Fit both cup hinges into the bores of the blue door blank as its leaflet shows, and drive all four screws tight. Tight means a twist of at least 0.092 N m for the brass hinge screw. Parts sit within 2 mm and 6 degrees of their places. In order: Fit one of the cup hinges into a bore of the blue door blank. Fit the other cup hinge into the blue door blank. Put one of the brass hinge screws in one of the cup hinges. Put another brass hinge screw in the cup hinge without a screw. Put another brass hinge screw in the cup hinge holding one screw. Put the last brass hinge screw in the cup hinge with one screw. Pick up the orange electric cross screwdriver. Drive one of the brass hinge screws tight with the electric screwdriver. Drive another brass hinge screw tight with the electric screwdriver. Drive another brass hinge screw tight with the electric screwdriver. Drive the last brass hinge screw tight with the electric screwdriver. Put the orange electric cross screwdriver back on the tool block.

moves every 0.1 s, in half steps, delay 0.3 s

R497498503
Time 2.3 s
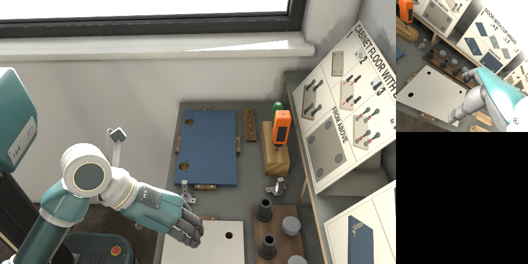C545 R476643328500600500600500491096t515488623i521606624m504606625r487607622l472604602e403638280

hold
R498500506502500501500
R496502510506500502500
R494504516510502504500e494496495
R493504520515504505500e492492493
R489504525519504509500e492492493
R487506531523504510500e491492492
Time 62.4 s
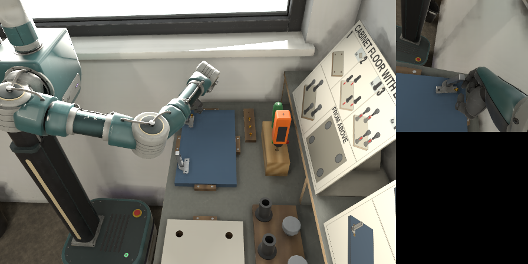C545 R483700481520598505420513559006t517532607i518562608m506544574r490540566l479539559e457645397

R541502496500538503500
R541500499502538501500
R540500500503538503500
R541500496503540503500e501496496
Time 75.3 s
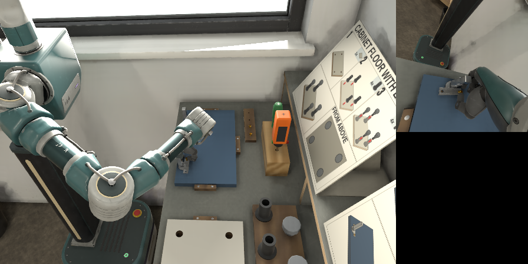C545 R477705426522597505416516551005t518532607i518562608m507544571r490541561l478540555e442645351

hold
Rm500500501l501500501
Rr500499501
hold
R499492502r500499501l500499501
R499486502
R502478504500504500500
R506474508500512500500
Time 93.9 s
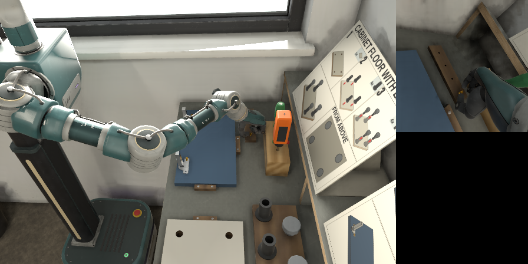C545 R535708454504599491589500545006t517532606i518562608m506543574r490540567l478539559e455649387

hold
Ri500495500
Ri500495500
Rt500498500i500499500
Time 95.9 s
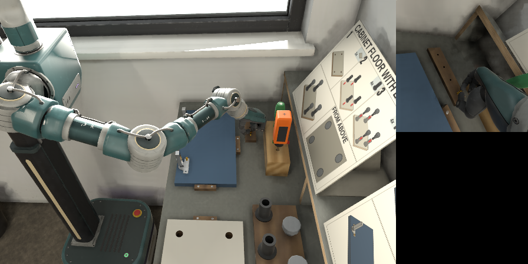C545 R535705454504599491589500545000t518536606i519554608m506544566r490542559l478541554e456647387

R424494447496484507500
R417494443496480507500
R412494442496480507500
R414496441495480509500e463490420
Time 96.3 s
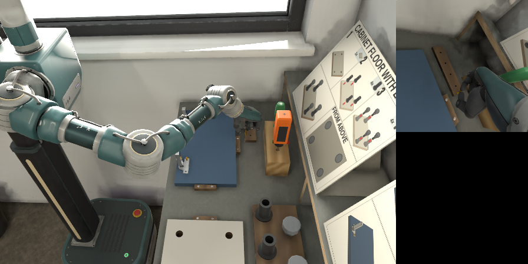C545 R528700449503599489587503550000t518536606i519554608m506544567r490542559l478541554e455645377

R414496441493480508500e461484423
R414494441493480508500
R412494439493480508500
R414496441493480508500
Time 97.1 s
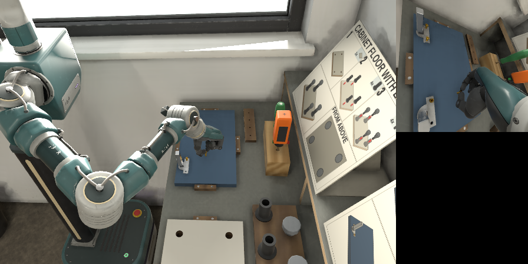C545 R492698423498598482568514571000t518536606i519554608m506544567r490542559l478541554e437641343

R473514485
R488518495499498502500
hold
hold
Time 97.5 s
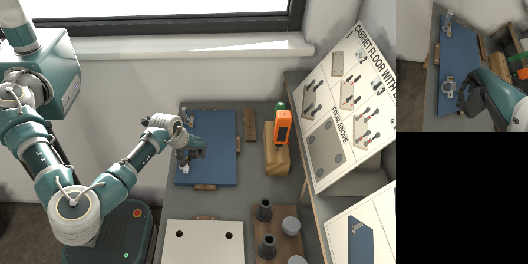C545 R479698414497598479560519578000t518536606i519554608m506544567r490542559l478541554e427639334

hold
hold
R499500502
hold
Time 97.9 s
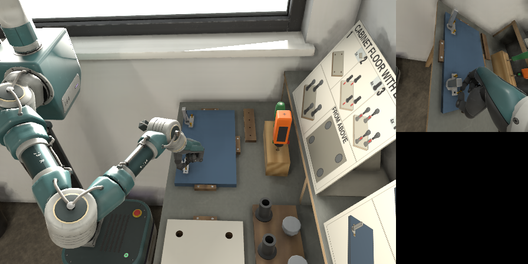C545 R478701414497598478559519578000t518536606i519554608m506544567r490542559l478541554e426640334

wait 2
R497506503506502505500
R497512503511502509500
R496510502509502508500
R497504503e498498499
Re500494497
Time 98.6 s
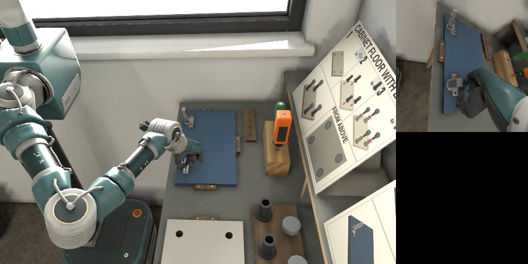C545 R478702414494598481559519578000t518536606i519554608m506544567r490542559l478541554e426640334

hold
hold
R497502500
R498504499498500499500
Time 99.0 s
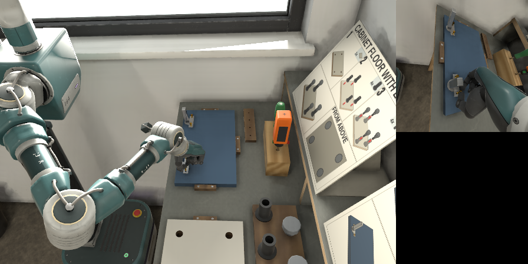C545 R478703414492598484559518578000t518536606i519554608m506544567r490542559l478541554e426640333

R498504499
R497502500
R499502502
hold
R500502503
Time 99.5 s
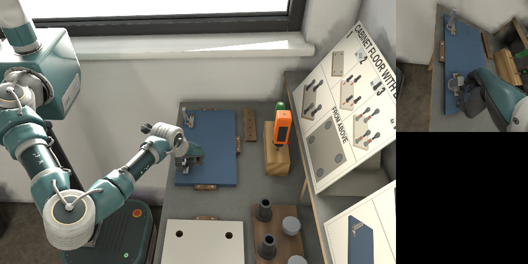C545 R478703414492598484560518578000t518536606i519554608m506544567r490542559l478541554e425641333

hold
R497504503
hold
hold
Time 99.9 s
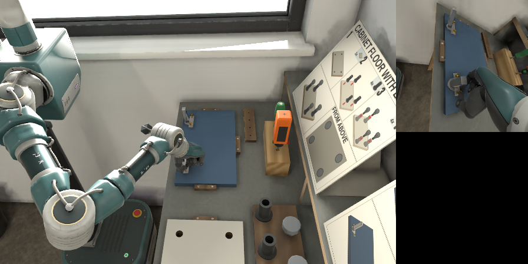C545 R478704414492598484560518578000t518536606i519555608m506544567r490542559l478541554e425641333

R499502502
hold
hold
hold
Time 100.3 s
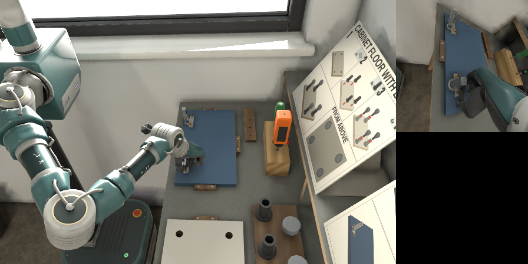C545 R478704414492598484559518578000t518536606i519555608m506544567r490542559l478541554e426641334

hold
hold
hold
hold
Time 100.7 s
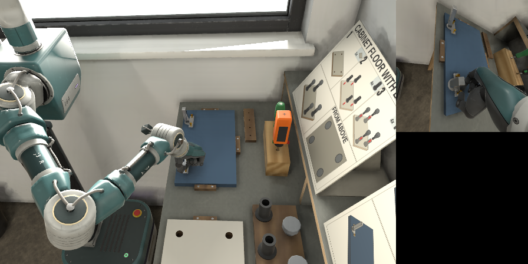C545 R478704414492598484560518578000t518536606i519555608m506544567r490542559l478541554e426641334

hold
R496502499
hold
R493502499
R494500500
R496500499
R497500497
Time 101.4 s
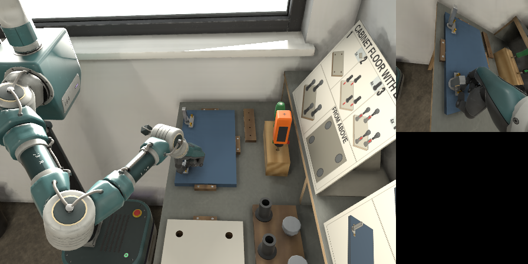C545 R477705413492598484560518578000t518535606i519554607m506544567r490542559l478541554e425641333

R498500499
R499500502
Rt500502499i500497499
R497500503t500501500i500499500
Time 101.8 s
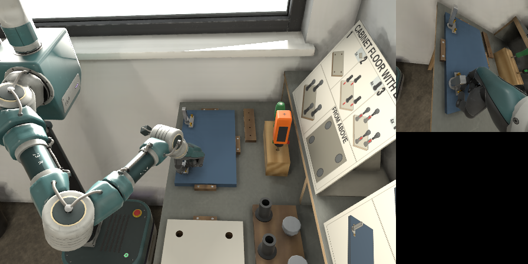C545 R477705413492598484559518578000t518536606i519555608m506544567r490542559l478541554e425641333

Rt500499500i500501500
Rt500498500i500501500
Rt500497500i500502500
Rt500497500i500503500
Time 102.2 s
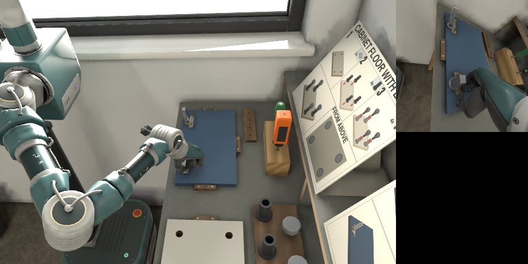C545 R477705413492598484560518578000t518536606i519555608m506544567r490542559l478541554e425641333

Ri500505500m500500501r500500501l500500501
Ri499504500m500499504r500499503l500499502
Rm500499505r500498503l501498503
Rm500500505r500498503l501499504
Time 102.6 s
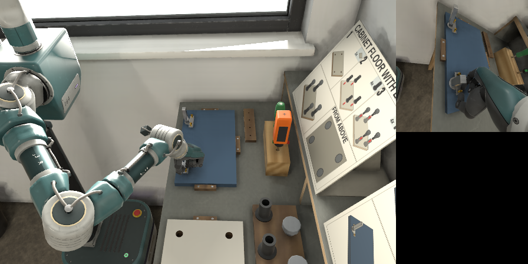C545 R477705413492598484560518578002t518534606i519558608m506544567r490542559l478541554e425641333

Rm500500502r500499503l501499502
Rm500500502l500500502
Rm500500502r500500502
hold
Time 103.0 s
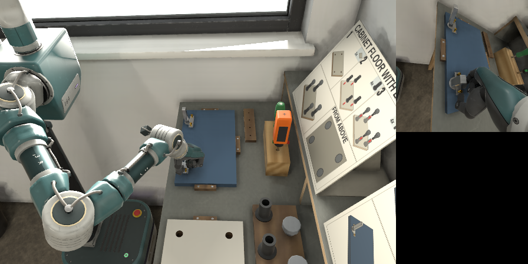C545 R477705413492598484560518578005t518533606i518562608m506543572r490540563l479539557e425641333

R499492502r500501501
R499484502t500497501i500503500
R502474501501502498500t499491500i499508499
R507466504500504497500t498487501i498513499
R526452507500512497500t497484503i497515503
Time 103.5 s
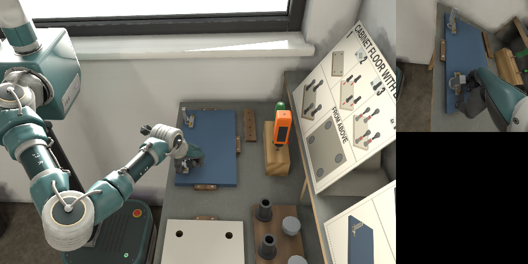C545 R477704413492598484560518578005t518533606i518562608m506543574r490540566l478539559e425641333

R545440510500520494500t497486508i498514509
R560432513498526493500i499509508
R570424514497528492500
R575420515498530490500t499498502e545466534
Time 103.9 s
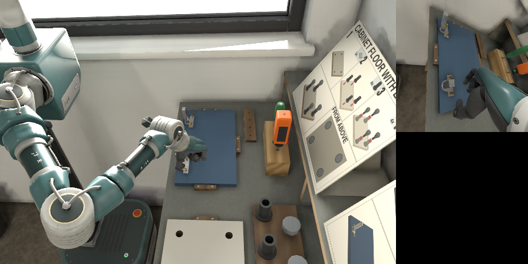C545 R481696414493599485565516575029t515516609i516578610m506543574r490540566l478539559e426639333

R575420515498530490500t501499501e545462537
R573424513497530492500e544462538
R575426515497530492500
R579428516495528490500
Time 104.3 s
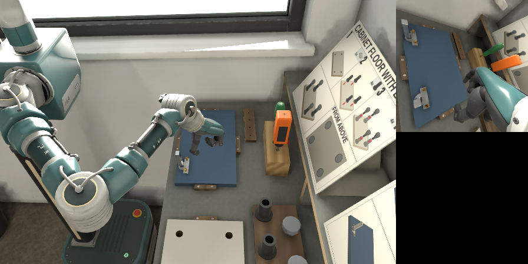C545 R497680416496599484580513559039t514510615i515584616m506543574r490540566l478539559e434633339

R581432517495528490500
R583436517494530492500
R586438517494530492500
R591444518494530492500
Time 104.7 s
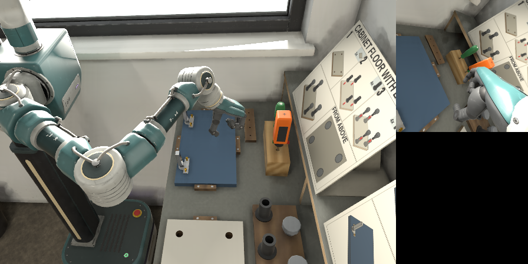C545 R513664418498598483591509540039t515509615i515584616m506543574r490540566l478539559e444625348

R591448518494530492500
R589454516494528492500e534462595
R583460517494526492500e527464600
R570480514494522492500
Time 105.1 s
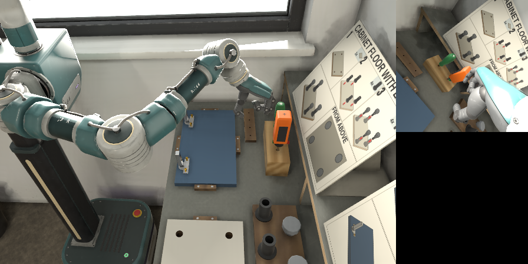C545 R533652421498598479598506519039t515509615i515584616m506543574r490540566l478539559e454618364

R553504512494518495500
R530520505495514496500
R509526502495508496500
R497518500
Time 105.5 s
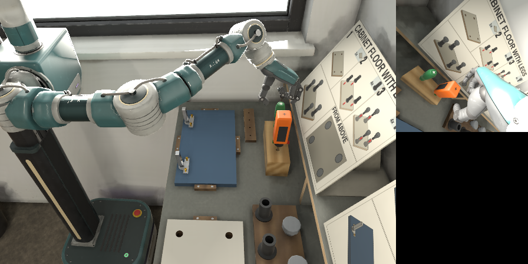C545 R549646424497597476600503500039t515509615i515584616m506543574r490540566l478539559e460611384

R497506500500502497500
hold
hold
hold
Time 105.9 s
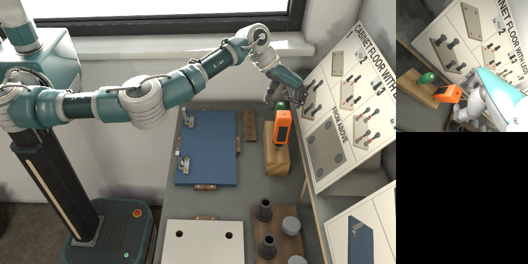C545 R552649424498597474600501495039t515509615i515584616m506543574r490540566l478539559e461613390

Rt500498502i500503503m500500504r500500501
Rt502491506i502510507m499503520r500498512l501498505
Rt501485508i504513508m498525542r499508538l501501526
Rt499484505i505514504m498548543r496544553l497524546
Rt501488502i504507502m499556527r498567538l492559538
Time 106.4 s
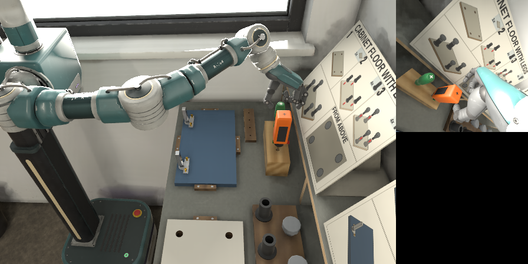C545 R552650424498597475600501494042t515508617i515587619m506543577r490540567l478539559e461613390

Rt500495500i502504500m500533509l493561514
Rt499498499i501503499m500518500r501522500l497534496
Rt499499500r500508499l500514493
hold
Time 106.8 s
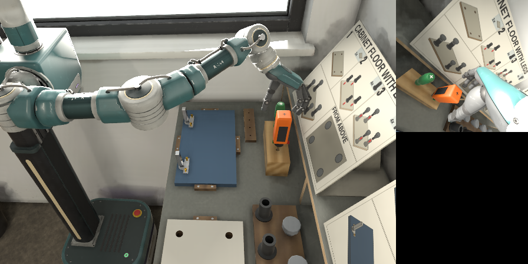C545 R552650424498597475600501494096t516489623i520603625m504596626r487592623l473580611e461613390

Rt500499500i500501500
hold
Rl499504498
R497506503t500510501i500490501m500495500r500495500l499495503
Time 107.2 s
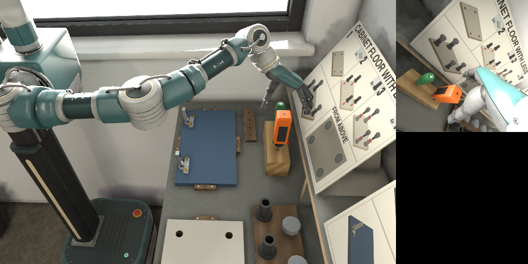C545 R552650424498597475600501494096t515488623i521606624m504606625r487607622l473600604e461613390

R497520503500502500500t500512501i500488501m500489500r500489500l500490505
R499536504500506500500t500512501i500489500m500488500r500489500l500491504
R499546504500508500500t500511500i500489500m500488500r500489500l500491503
R499550504t500506500i500494500m500489500r500489500l500496501
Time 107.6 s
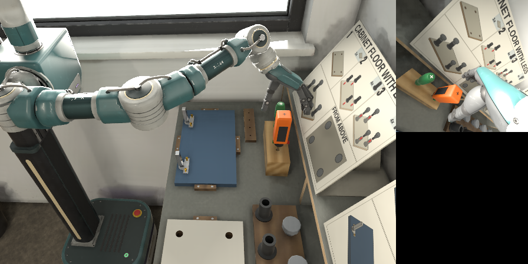C545 R552651424498597475600501494092t515494624i521599625m504603625r487603622l472599605e461613390

R497548503500502500500t500505500i500495500m500495500r500496500l500497501
R496542502m500500499r500496500
R496532502t500510500i500494500m500499500
R496520502t500501500i500499500m500499500
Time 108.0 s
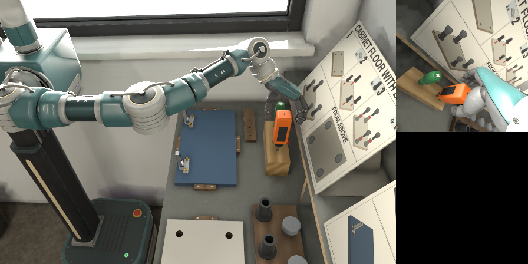C545 R553659424497597475600501490068t515505624i521588625m504589625r487590622l472589609e461618391

R497508503t500499500m500498500
Rm500499500
hold
Rt500505500i500494500m500495500r500495500l500496500
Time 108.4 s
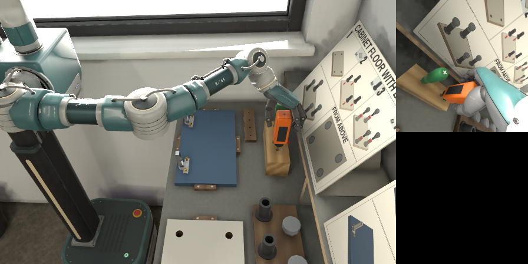C545 R552667424496597475599501490060t515510624i521584625m504587625r487586622l472588609e461622391

Rt500505500
Ri500495500m500495500r500495500l500496500
Rt500504500i500495500m500495500r500495500l500496500
Rt500504500i500495500m500495500r500495500l500496500
Rt500504500i500495500m500495500r500495500l500496500
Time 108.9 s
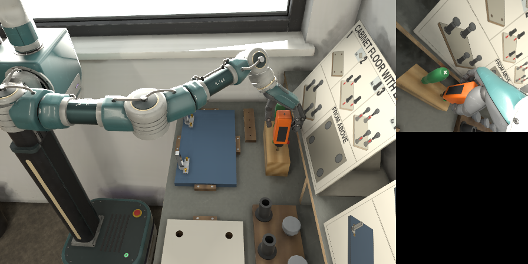C545 R553667424497597475599501490054t515512625i521580625m504582625r487582622l472584610e461622391

Rt500504500i500495500m500495500r500495500l500496500
Rt500504500i500496500m500495500r500494500l500496500
Rt500504500i500496500m500496500r500494500l500496500
Rt500499500i500501500m500499500r500494500l500496500
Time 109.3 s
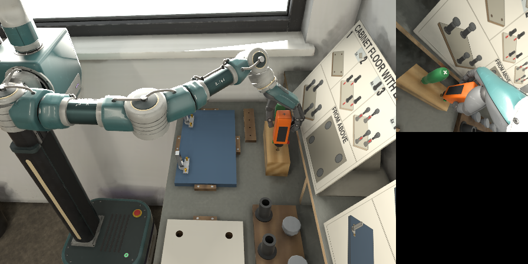C545 R553667424497597475599501490044t515516625i521575625m504576625r487576622l472579610e461622391

Rt501514497i500494498m500498499r500498499l500494500
R496500502t502530492i500486497m500494498r500496499
Rt503541485i499479494m500490497r501493498
R497498500498502499500t503539486
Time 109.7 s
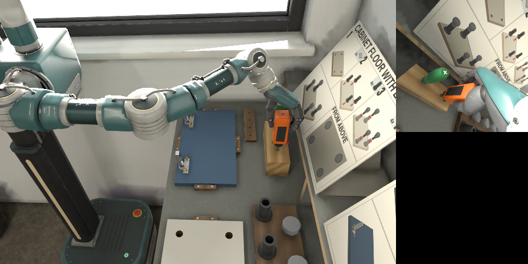C545 R553667424497597475599501490040t515517625i521572625m504572625r487571622l472575610e461622391

Rt502539486i500476493m501488497l500498500
Ri500476493m501488496
hold
Rt502539485i499477493
